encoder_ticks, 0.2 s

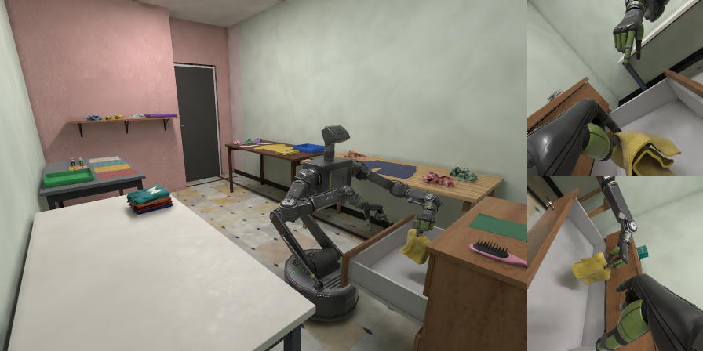R joints 69 59 -68 135 48 -54 6, 449 -114 795, 56 -3 -83, 36 91 21, 62, tips 15 -6 125, 15 99 126, 6 43 74, -10 41 66, -21 39 59. L joints 58 36 -54 80 109 -57 -56, 550 78 723, 10 -41 -91, -19 89 -42, 0, tips 9 -37 123, 17 -51 125, 7 -45 62, -10 -43 56, -22 -42 51. Torso joints 192. Base. Camera 1049 -1215 1370, -79 55 -27, 58 81 -2
2837,2717,1271,3579,2599,1436,2119,62,15,-6,125,15,99,126,6,43,74,-10,41,66,-21,39,59,2704,2463,1439,2953,3293,1396,1407,0,9,-37,123,17,-51,125,7,-45,62,-10,-43,56,-22,-42,51,192,0,0,2048

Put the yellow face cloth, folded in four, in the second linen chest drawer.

2836,2657,1244,3592,2505,1415,2107,62,15,-6,125,15,99,126,6,43,74,-10,41,66,-21,39,59,2768,2462,1401,2970,3268,1387,1482,0,20,-72,105,25,-12,100,7,-45,63,-10,-44,56,-21,-42,51,191,0,0,2048
